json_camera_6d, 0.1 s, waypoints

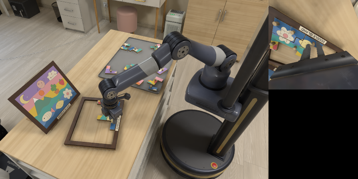R -107 151 948, 0 69 73, 67 54 -51, 23. Base. Camera 1645, 0 -69 -72
{"arm": {"position": [-0.107, 0.151, 0.948], "rotation": [0.745, -0.486, 0.456, 0.667, 0.541, -0.513], "gripper": 0.023}, "base": [0.000, 0.000, 0.000]}

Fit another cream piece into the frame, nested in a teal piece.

{"arm": {"position": [-0.106, 0.125, 0.941], "rotation": [0.746, -0.488, 0.453, 0.666, 0.538, -0.516], "gripper": 0.023}, "base": [0.000, 0.000, -0.001]}
